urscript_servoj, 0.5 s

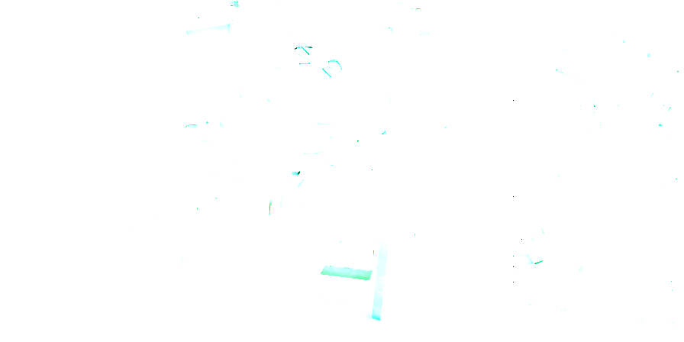R joints 112 27 -90 96 -69 98 -109, 431 -89 179, 0 0 -100, 0 -100 0, 128. L joints 140 88 -113 119 107 -113 96, 313 409 167, 0 -1 -100, 88 -47 1, 17. Torso joints 299. Base. Camera -231 837 403, 73 -58 -36, -62 -79 1
servoj([1.9543, 0.4663, -1.5696, 1.6712, -1.2084, 1.7056, -1.9108]) # right
rq_move(0) # right
servoj([2.4519, 1.5287, -1.9642, 2.0743, 1.8614, -1.9683, 1.6780]) # left
rq_move(221) # left
set_torso([0.299])
set_base([0.000, 0.000, 0.0000])

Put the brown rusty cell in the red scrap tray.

servoj([2.4240, 1.6217, -1.9381, 2.0469, 1.7723, -2.0187, 1.5577]) # left
rq_move(232) # left
set_base([0.000, 0.000, 0.0002])
